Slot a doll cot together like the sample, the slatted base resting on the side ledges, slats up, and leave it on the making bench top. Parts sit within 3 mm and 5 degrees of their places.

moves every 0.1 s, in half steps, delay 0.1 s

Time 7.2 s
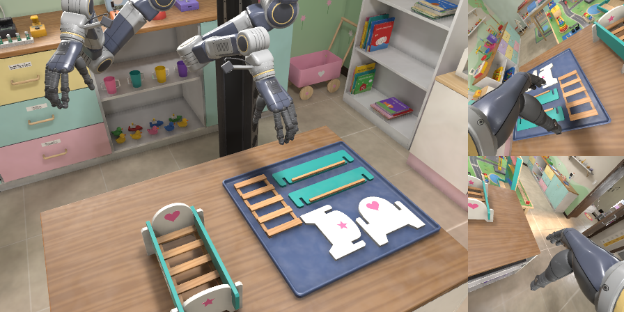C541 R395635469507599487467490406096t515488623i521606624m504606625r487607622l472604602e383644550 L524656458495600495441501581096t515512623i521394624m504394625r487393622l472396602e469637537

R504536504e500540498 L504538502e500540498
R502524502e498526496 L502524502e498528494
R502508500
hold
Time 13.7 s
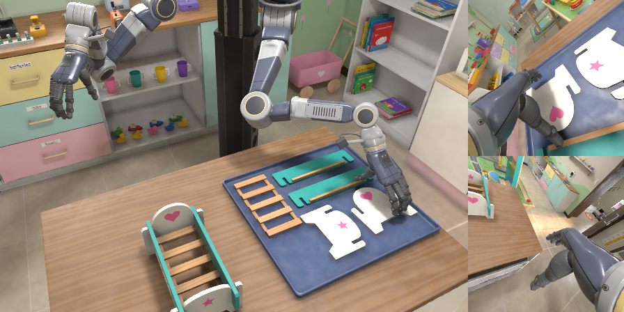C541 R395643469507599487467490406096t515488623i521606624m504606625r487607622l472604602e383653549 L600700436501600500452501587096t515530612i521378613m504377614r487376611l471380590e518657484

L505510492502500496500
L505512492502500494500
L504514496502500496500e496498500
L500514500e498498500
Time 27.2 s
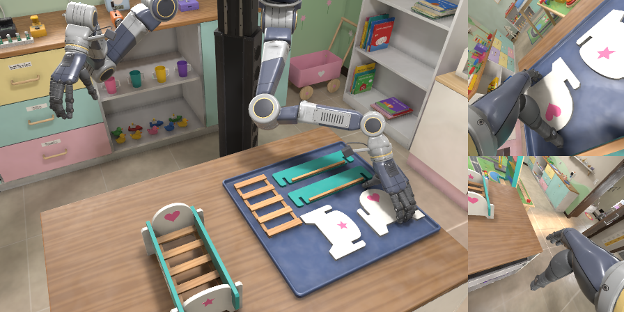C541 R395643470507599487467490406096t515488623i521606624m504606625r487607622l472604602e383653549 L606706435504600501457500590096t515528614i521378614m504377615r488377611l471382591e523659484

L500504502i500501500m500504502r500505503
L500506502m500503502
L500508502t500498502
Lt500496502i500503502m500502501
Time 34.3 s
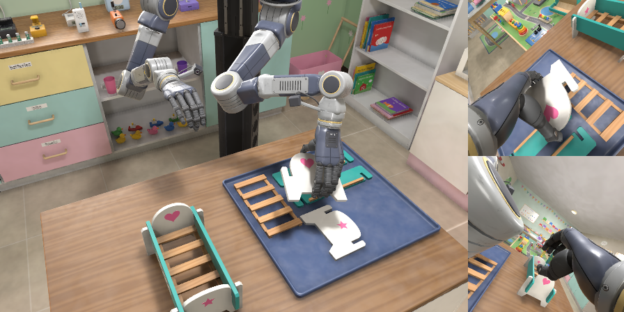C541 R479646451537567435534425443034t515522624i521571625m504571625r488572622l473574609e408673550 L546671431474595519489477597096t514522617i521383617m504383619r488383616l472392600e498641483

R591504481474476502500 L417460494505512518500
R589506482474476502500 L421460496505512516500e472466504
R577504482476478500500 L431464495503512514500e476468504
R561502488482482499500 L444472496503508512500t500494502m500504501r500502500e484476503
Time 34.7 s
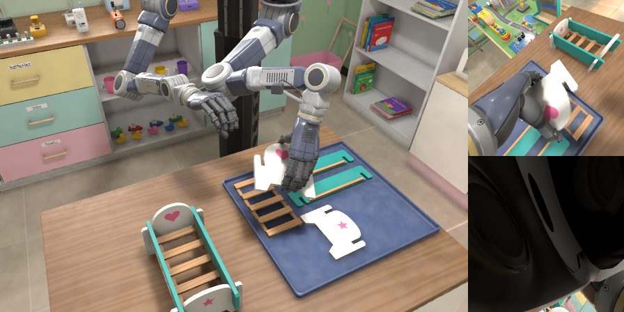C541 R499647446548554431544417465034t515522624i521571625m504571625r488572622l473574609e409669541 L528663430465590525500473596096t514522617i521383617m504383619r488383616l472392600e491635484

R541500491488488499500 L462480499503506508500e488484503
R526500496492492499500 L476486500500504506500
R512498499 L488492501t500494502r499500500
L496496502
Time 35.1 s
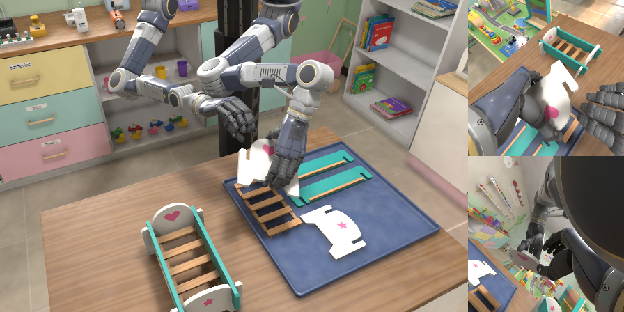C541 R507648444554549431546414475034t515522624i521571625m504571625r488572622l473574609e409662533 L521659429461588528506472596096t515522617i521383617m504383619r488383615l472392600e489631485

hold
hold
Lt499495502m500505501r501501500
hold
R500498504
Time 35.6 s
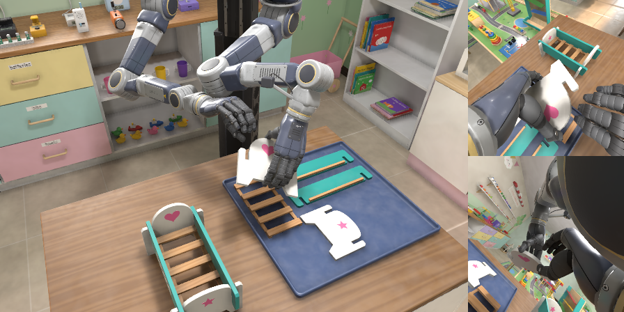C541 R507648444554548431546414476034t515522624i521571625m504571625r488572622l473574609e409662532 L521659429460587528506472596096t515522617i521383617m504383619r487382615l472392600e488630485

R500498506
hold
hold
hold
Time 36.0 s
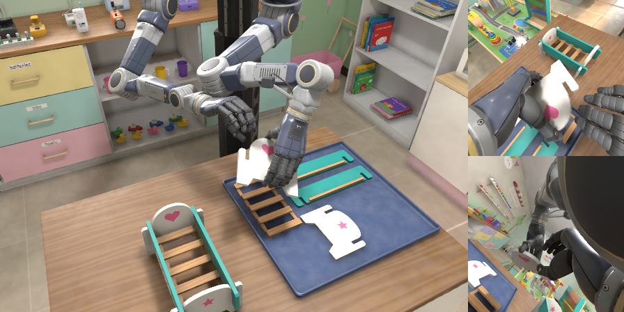C541 R507648444554548431546414476034t515522624i521571625m504571625r488572622l473574609e409663533 L521659429460587528506472596096t515522617i521383617m504383619r488383615l472392600e488630485

R502504498500500498500
R505510492500502496500
R515516481500502494500
R522522474
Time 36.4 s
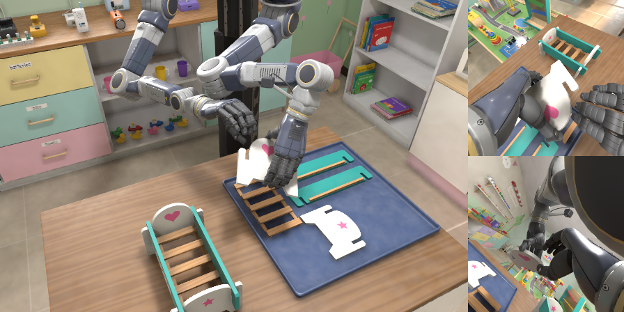C541 R508649442555547431544413475034t515522624i521571625m504571625r488572622l473574609e410663533 L521659429460587528506472596096t515522617i521383617m504383619r488383615l472392600e488630485

R526522470500500496500
R526520470
R518514479
R511508487
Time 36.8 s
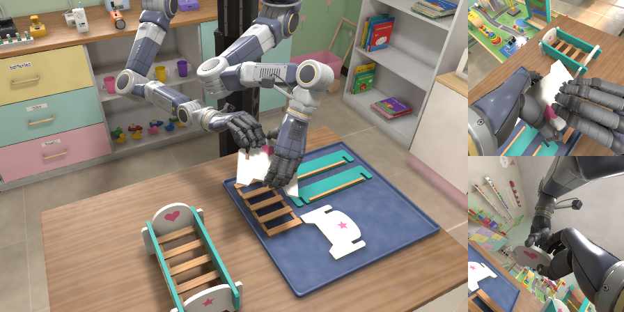C541 R514654435556546431542413475034t515522624i521571625m504571625r488572622l473574609e416661528 L521659429460587528506472596096t515522617i521383617m504383619r488383615l472392600e488630485

R504502496
hold
hold
Rt500505500i500496500m500495500r500495500l500495500
Lt498495501
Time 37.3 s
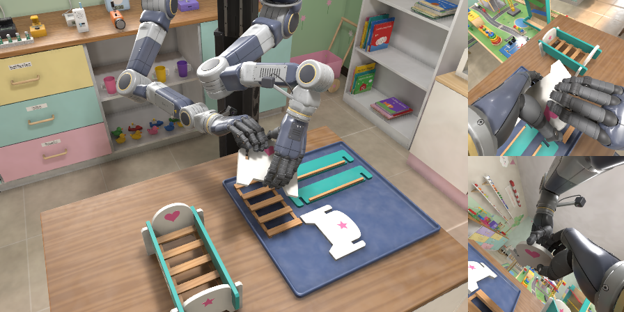C541 R515655434556546431542412475034t515523624i521571625m504571625r488572622l473574609e417661527 L521659429460587528506472596096t515522617i521383617m504383619r488383615l472392600e488630485

Ri500496500m500495500r500495500l500495500
Rt500504500i500496500m500495500r500495500l500495500
Rt500504500i500496500m500495500r500495500l500495500
Rt500504500i500496500m500495500r500495500l500495500
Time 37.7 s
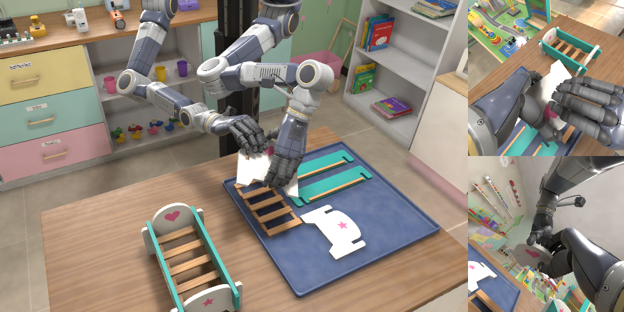C541 R515655434556546431542413475022t515528624i521566625m504564625r488565622l472567609e417661527 L521659429460587528506472596096t515521617i521382617m504383619r488382615l472392600e488630485

Rt500504500i500496500m500495500r500495500l500495500
Rt500504500i500496500m500495500r500495500l500495500
Rt500504500i500496500m500495500r500494500l500495500 Lt499497501i499507503r500502501
Rt500504500i500496500m500495500r500494500l500495500
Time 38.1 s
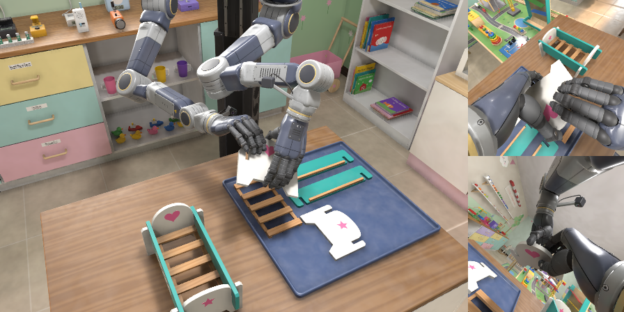C541 R515655434556546431542413475011t515533624i521561625m504558626r488559622l472561609e417661527 L521659429460587528506472596096t515521617i521382617m504383619r488382615l472392600e488630485

Rt500504500i500495500m500494500r500494500l500495500
Rt500499500i500495500m500499499r500495500l500495500
Ri500495500l500496500
Rt500505499i500499500m500497499r500496500l500496500
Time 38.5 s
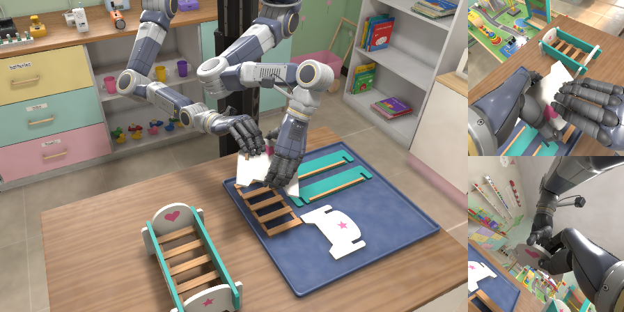C541 R515655434556546431542412475007t515533625i521556626m504555626r487552622l472555609e417661527 L521659429460587528506472596096t515521617i521382617m504383619r488382615l472392600e488630485

Rt500514496i500497498m500495499r500498500
Rt501520494i499494497m500494498r500498499
Rt501520493i499492497r501497498
Rm501494497r501496498 Lt499498501i500503502m500503501
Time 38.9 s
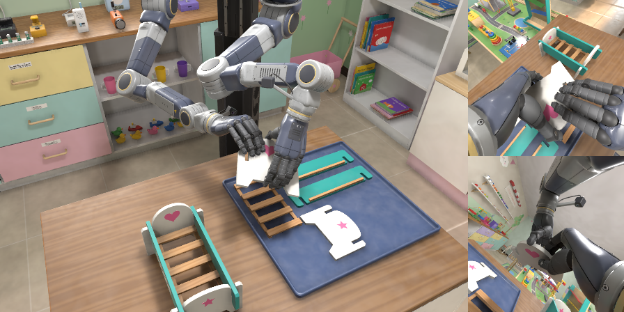C541 R515655434556546431542413475004t516535625i521556625m504553626r487551622l472552609e417661527 L521659429460587528506472596096t515521617i521382617m504383619r488382615l472392600e488630485

Ri500492497l500499500 Lt499500500i500499500m500500501r499500500l500499500e496490500
Rr500497499 L500496502500500500500t501502499i500499499m500498499r500498499l500498499
Lt500503498i500498497m500497497r500497498l500497498e496484498
L502494502t506504497i500496496m500496496r501497497l500496497
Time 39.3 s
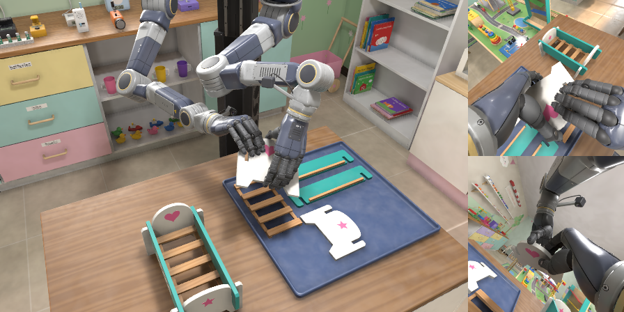C541 R515655434556546431542413475004t516536625i521556625m504553625r487551622l472551609e417660527 L521659429460587529506471596096t515523617i521381617m504381618r487381614l472391599e488629485

L502490500t499505497r500496497l500493494
R500492504i499490496m500493497r501497499 L508478497m500497498l500493494e505476490
R500482504 L516464493t497504498e507452483
R500464504 L523448486l499496496e514436477
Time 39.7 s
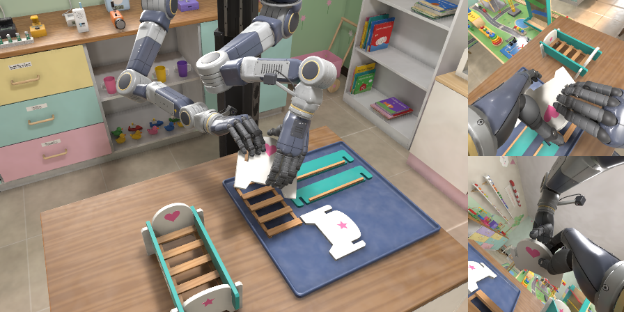C541 R515654434556546431542413475004t517536624i521557626m504553626r487550622l472551609e418660527 L522656428460587528506471596096t515528614i521377613m504377615r487377611l472384593e488625483

R500442502 L527436482l499497497e518420477
R498422502t499517494e499488490 L531430480e524410478
R498404504e501476480 L533426482e531410482
R494404504500502498500e503476482 L537430481e539426483
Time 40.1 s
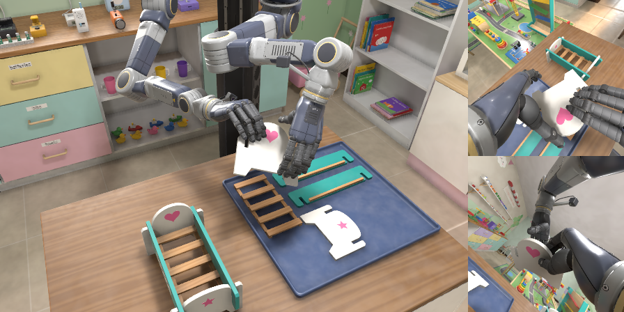C541 R515641434556546431542413475004t517536624i520557626m504553626r488549622l472551609e418658525 L528642424460587529506471596096t515529613i521377613m504376614r487377611l471381590e492608479

R484416505504506496500e507488489 L543438481e549450480
R470440504507510491500e514512505 L557452482e558472476
R456462503511514487500 L571466483e570484471
R444486502515520485500 L581480484e578488472
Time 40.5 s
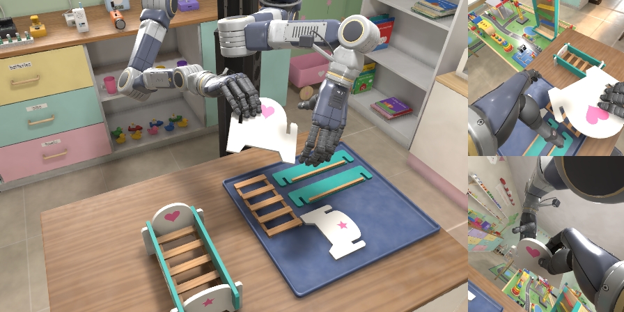C541 R510625434554547430536412469004t517536624i520557625m504553626r488549622l472551609e420657523 L540630419461587529506471596096t515529613i521377613m504376614r487377611l471381590e503596474

R436500501517522483500t498517494 L589492486e586492474
R430508501519524481500 L585506488498504498500e583500478
R428510501521526480500 L572520491494510496500
R426510501521526480500 L550534494490516497500
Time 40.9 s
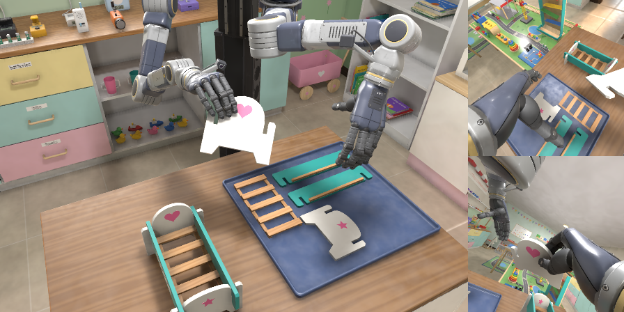C541 R496626433548550428518414452004t516536624i520557625m504553626r488549622l472551609e426667531 L558630415462588529508472596096t515529613i521377613m504376614r487377611l471381590e520594468

R426510501519524481500 L530546498488522497500
R428510501519524481500 L516556501488528495500
R428508501521526480500 L508562501485530493500
R428508501521524480500 L504566502485532493500
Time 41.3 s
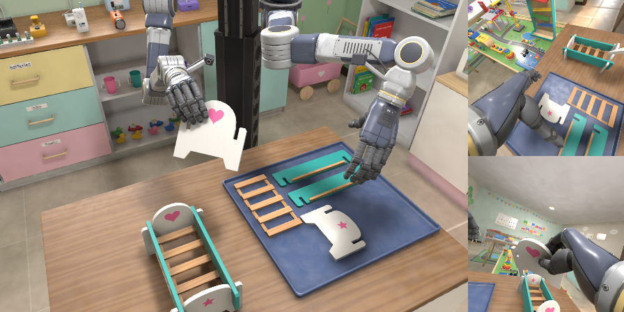C541 R480628433542554427495421438004t516536624i520557625m504553626r488549622l472551609e431673538 L565641414470591528525480595096t515529613i521377613m504376614r487377611l471381590e528600466

R428508501519524483500t497517494m500493496 L502566504485532493500e502536498
R428510501519524483500 L502566504485532493500e506534498
R430508501521524480500 L502566504483532493500e506534498
R430508499521526480500 L504566504483532493500
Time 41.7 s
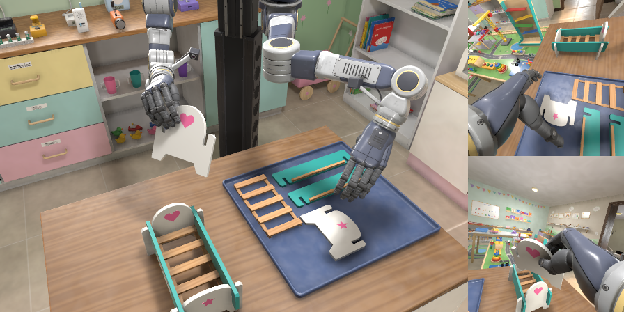C541 R464631433537559429472434430004t516536624i520557625m503552625r488549622l472551609e433674540 L567656414481595523547488588096t515529613i521377613m504376614r487377611l471381590e529608465

R430508499519526483500 L504566504486532495500
R428508501519524483500 L504566504486532495500
R428508501521524480500 L502566504485532493500
R428508501521524480500 L502566504485532493500
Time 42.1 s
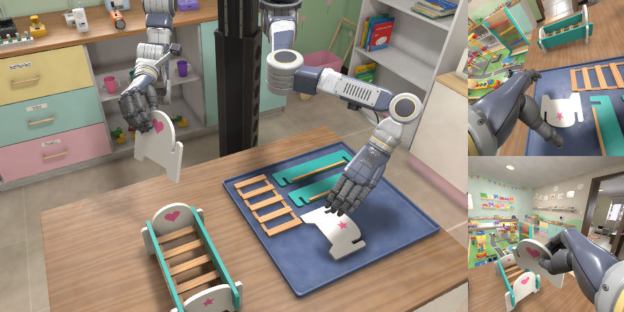C541 R448633432533565432451450429004t516536624i520556625m503552625r488549622l472551609e434673538 L568672413489598516567495574096t515529613i521377613m504376614r487377611l471381590e532616466

R428508501521524480500 L504566504483532493500e514532505
R426508499521524480500 L504566506483532493500
R426508499521526482500 L504564506486530495500
R428510501519524483500 L504558504490524495500
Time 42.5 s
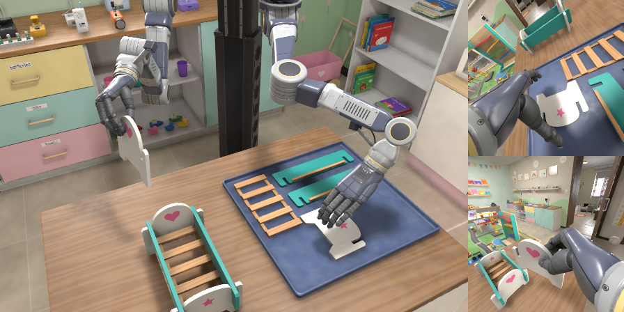C541 R432636432532570436432470433004t515536624i520556625m503552625r488549622l472551609e433670533 L569687414497600506583499556096t515529613i521377613m504376614r487377611l471381590e534624466

R430512501519524483500 L502548504492520497500
R436520501517522483500e483482481 L500536504492514499500
R446534500515518487500 L500524504496506498500
R462556501511512491500 L500510502498502498500
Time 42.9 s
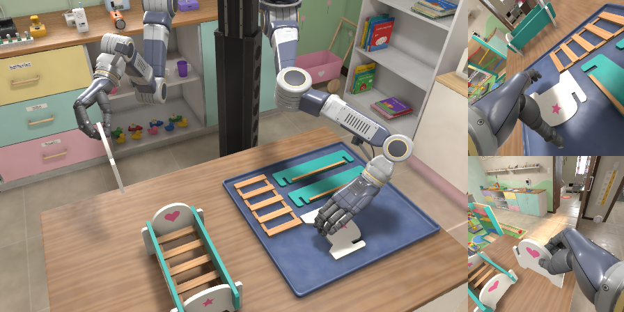C541 R418640432530575441418489443004t515536625i520556625m503552625r488549622l472551609e430666529 L570697414500600501589500545096t515529613i521377613m504376614r487377611l471381590e538630468

R476574502506508494500 L498502502
R488590503
R494596502500502500500t497517494r500499499
R498590502
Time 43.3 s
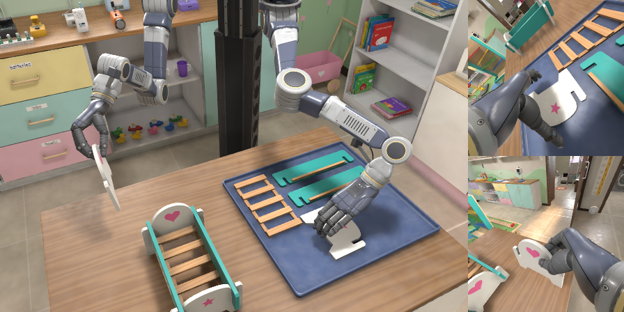C541 R413658432531576443415494447004t515536625i520556625m503552625r488549622l472551609e430670534 L570698413500600500590500545096t515529613i521377613m504376614r487377611l471381590e538631468

R500574504
R498552504
R498532502
R498514502
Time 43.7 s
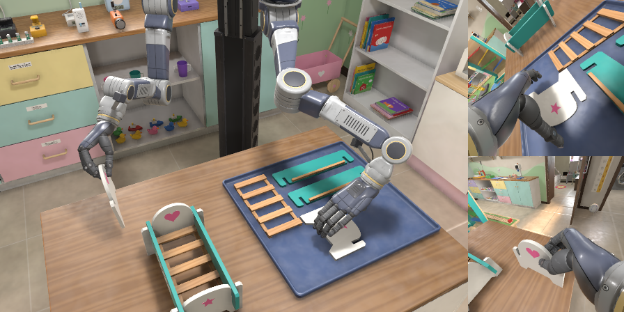C541 R413673432530576443415494447004t515536625i520556625m503552625r487550622l472551609e431676542 L570698413500600500589500545096t515529613i521377613m504376614r487377611l471381590e538631468

R500504504
hold
hold
hold
Rt497517494m501493496r500499500
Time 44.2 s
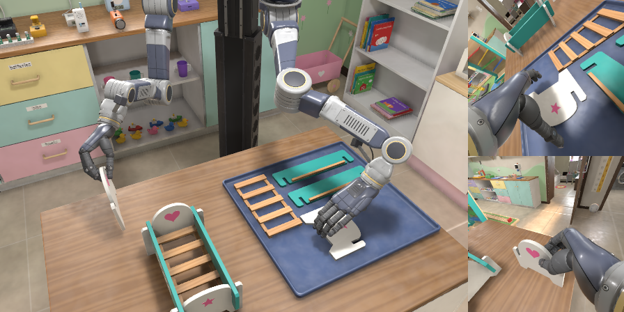C541 R413674432530576443415494447004t515536625i520556625m503552625r487550622l472551609e431676543 L570698413500600500590500545096t515529613i521377613m504376614r487377611l471381590e538631468

R498498502 Lt500495502i500504503m500505503r500504503l501505504
R498502502498498500500 Lt500488507i500512508m500513508r500512508l501512510
R498508502496498502500 Li500512508m500512508r500512508l500512509
R498518504492496505500 Lt500494504i500511507m500510506r500510506l499505504
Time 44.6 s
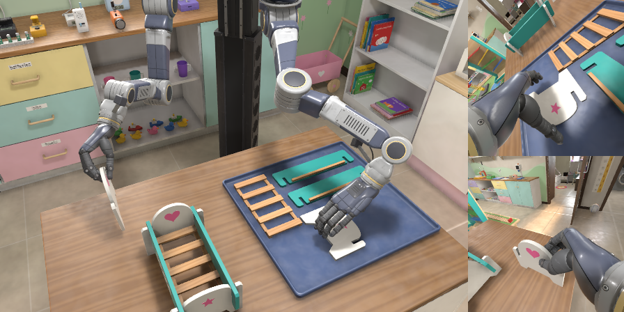C541 R413675432530576442416493447004t515536625i520556625m503552625r487550622l472551609e431676544 L570698413500600500589500545096t515522617i521384618m504384620r487384616l472391599e538631468

R498522504488494505500 Lt500498502i500504503l499501500
R498522504488494505500 Lt500498501i500503502
R498520504492496505500 Lt500499500i500502501
R500518504494498502500 Lt500497502
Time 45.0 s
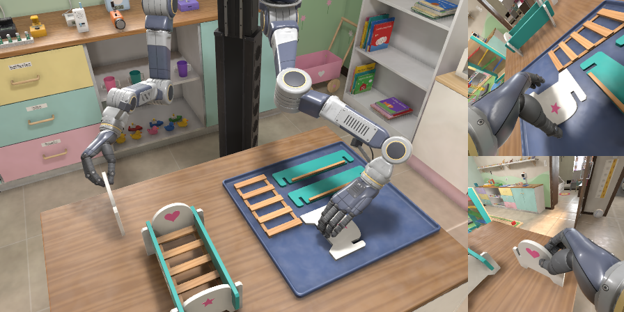C541 R413680432530573439418486444004t515536625i520556625m503552625r487550622l472551609e432679549 L570698413500600500589500545096t515517621i521391623m504391624r487391620l472394601e538631468

R500512504 Ll501501501
R498506502
R498502502500500500500
Ll500499500
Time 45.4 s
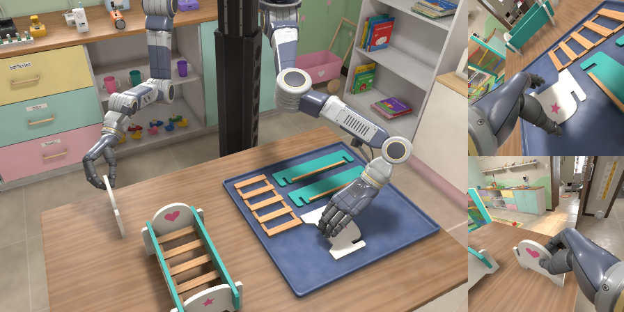C541 R413682432529572437419485444004t515536625i520556625m503552625r487550622l472551609e432680551 L570698413500600500589500545096t515515622i521392623m504391624r487391620l472395601e538631468

hold
hold
Rt498509497i500495498m501496498r500499500 L498506502502500502500
Rt500499500i500499500m500499500r500499500 L498514504
Rt500498500i500502500m500501500r500502500l500502500 L498522504502500502500
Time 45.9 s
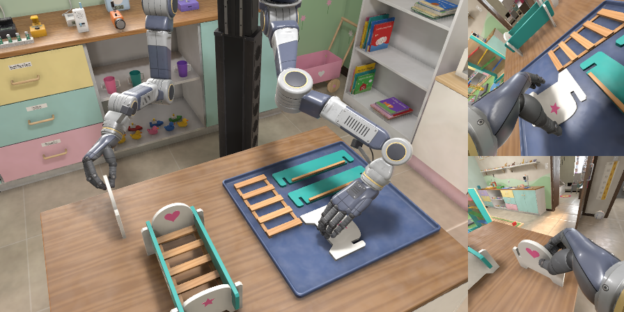C541 R413682432529572437419485444004t515535625i520556625m503553625r487550622l472551609e432680551 L570699414499600501589500545096t515514622i521392623m504391624r487391620l472394601e539632468

Rt500498500i500503500m500503500r500504500l500503500 L496524502502500504500
R497494508t500497500i500504500m500504500r500505500l500505500 L498520504
R493484515t500493500i500508500m500511500r500512500l500509500 L500512504
R488470525t500489500i500513500m500514500r501516500l500518500
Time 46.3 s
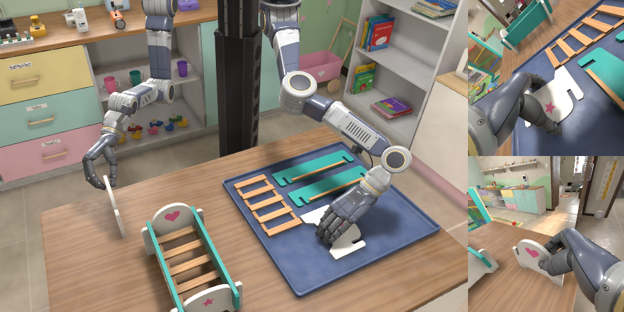C541 R413682433529572438419485444012t515532625i520560625m503556625r487554622l472554609e432680551 L570704414498600503589501545096t515514622i521392623m504391624r487391620l472394601e542634469

R484460533i500510500l500515500 L498498502
R483456537t500495499m501508500r500508499l500509500
R483458535r500505499l501506500
R486468527
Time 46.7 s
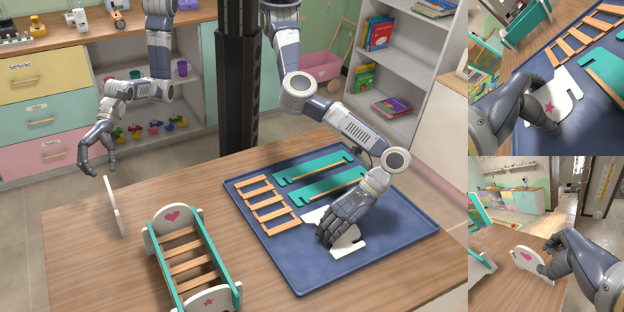C541 R410673439529572437419485444034t515522624i520571625m504570625r488569622l472570609e431681553 L570705414498600503589501545096t515514622i521392623m504391624r487391620l472394601e542634470

R491480519i501500500r500502500
R495490510
hold
hold
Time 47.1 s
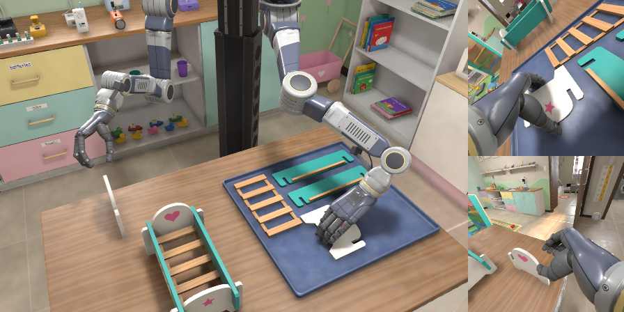C541 R408670442529572438419485444034t515522624i521571625m504571625r488572621l473574610e431681554 L570705414498600503589501545096t515514622i521392623m504391624r487391620l472394601e542634470

hold
L500500504t500495502i500504502m500504502r500504501l500505503
L500502504
L498504504m500504501
L498506504t500497501i500503501m500505501r500504501
L500508504502500498500t500502500i500503501
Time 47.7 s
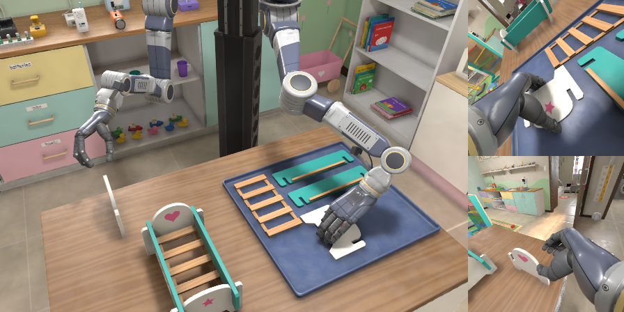C541 R408670442529572437419485444034t515522624i521571625m504571625r488572621l473574610e431681553 L570705414497600502589502545096t515511624i521396625m503392625r488395621l472398604e543635470

L500510504
hold
Li500499500
hold
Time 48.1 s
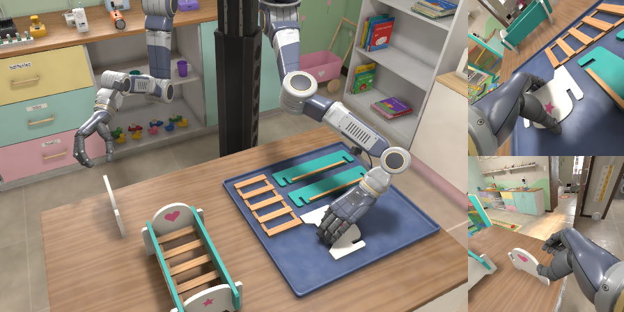C541 R408670443529572437419485444034t515522624i521571625m504571625r488572621l473574610e431681553 L569705414497600501590502545096t515512623i521398625m503393624r488398622l472399604e543635470

Lt500492502i501500500m501500500r500502500l500501501
Lt500482505i500506502m501502501
Lt500473505i500511503m500505501r500501500
L500508504i500512503m500508502r500503501
L498506504t500477504r500504501
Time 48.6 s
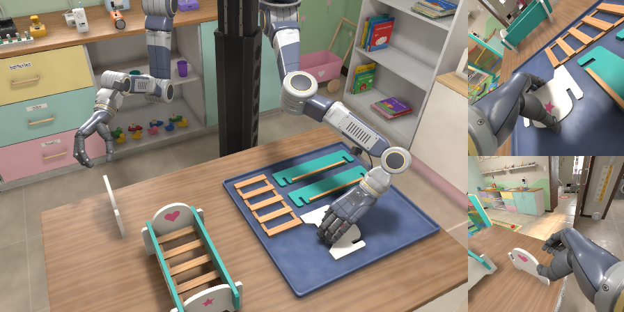C541 R408670442529572437419485444034t515522624i521571625m504571625r488572621l473574610e431681553 L570705414497600502589502545096t515508624i521398625m504392624r488398622l472401605e543635470

L498504504t500479503
L500502504i499512503
L502498506504500500500t501480503m501506501
L505492512506500502500t501481503
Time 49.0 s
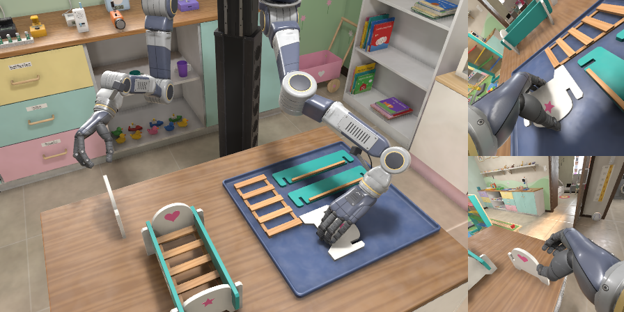C541 R408670442529572438419485444034t515522624i521571625m504571625r488572621l473574610e431681553 L569705414497600502590502545096t515507625i521398625m503394625r488398622l472401605e542635470

L507486518510500503500m500502500
L510482523514500505500
L510484529519500507500i500513503m500503501r500505501
L511490535517500507500t500490500i501502500m500502501r500500499l499500500
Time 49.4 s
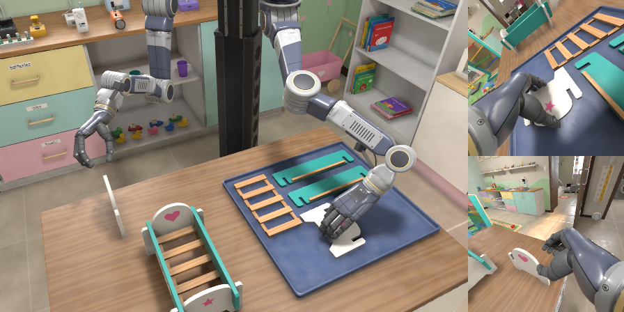C541 R408670442529572438419485444034t515522624i521571625m504571625r488572621l473574610e431681553 L571703416495600507589501545089t516503626i520401626m504397625r487399622l472401605e545634470

L511492537510500505500r500499499
L511496537t500497499i500499499m500501500r500500499l500501500
L509498535t499515497i500493497m500501499r500503500l500503501
L506502528498500498500t499513498i500496498m500503499r500505500l500505502
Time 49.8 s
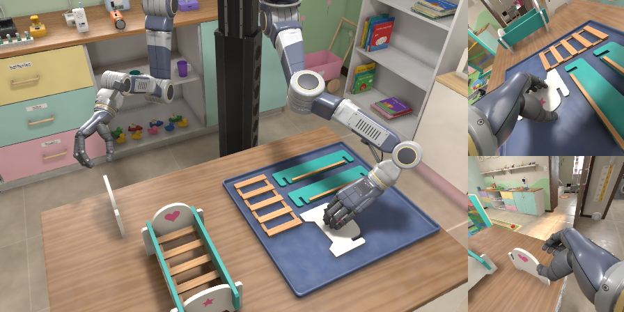C541 R408670442529572438419485444034t515522624i521571625m504571625r488572621l473574610e431681553 L574701424491598517589500545067t516486627i521408628m504399626r487401622l472403606e547634470

L501504520496500496500t499509498i500498498m500504499r500505500l500506502
L499504512494500496500t500500499i500504500m500505500r500505500l500506501
L498504506i500505500m500506500r500505500l500503500
Lt500496500i500505500m500506501r500505500l499500499
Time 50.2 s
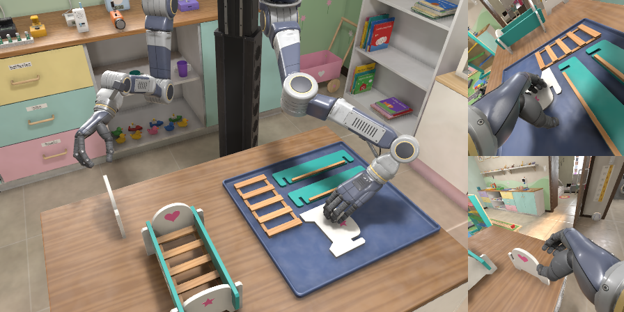C541 R408670442529572438419485444034t515522624i521571625m504571625r488572621l473574610e431681553 L575702428492599514589500545078t515497625i521406625m504403625r488407622l473414610e543636470

Lt500495500i500504500r500505500l499497498
Lt500495500i500505500m500506501r500505500l499497498
L502502504500500498500t500496500i500505500r500505500l499497498
Lt500496500i500505500m500505500r500505500l499492498
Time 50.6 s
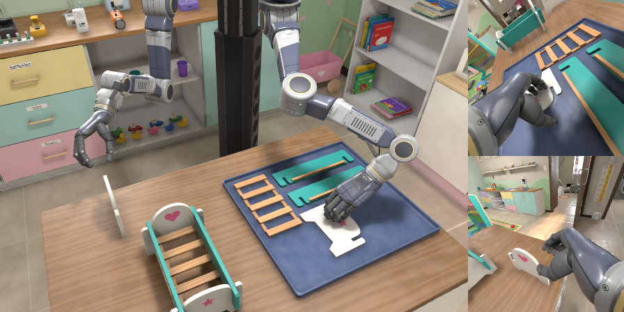C541 R408670442529572438419485444034t515522624i521571625m504571625r488572621l473574610e431681553 L574702428492599513589501545069t515492624i521412625m504405625r488414622l473418611e543636470

Lt500496500i500505500m500505500r500505500
Lt500496500i500505500m500505500r500505500
L500502504t500496500i500505500m500505500r500505500
Lt500496500i500505500m500505500r500505500
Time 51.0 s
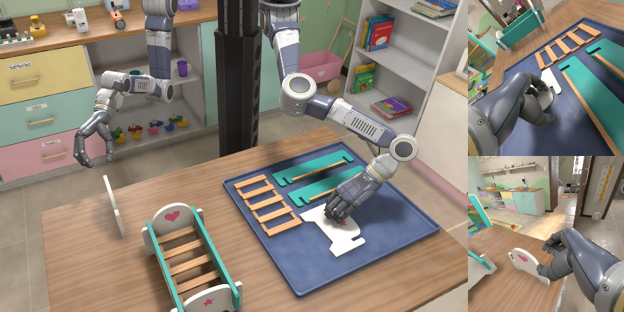C541 R408670442529572438419485444034t515522624i521571625m504571625r488572621l473574610e431681553 L574702428493599513590501544060t515488624i521419625m504407625r488420622l472410609e542636470

Lt500509500i500491500m500503500r500489500l500499500
L500498502t500518500i500481500m500493501r500482501l500492497
L498496498t501521500i500478500m500483500r500477501l500487494
L493492486496500498500t500518498i500484499m500480499r500483499l500489495e496488496
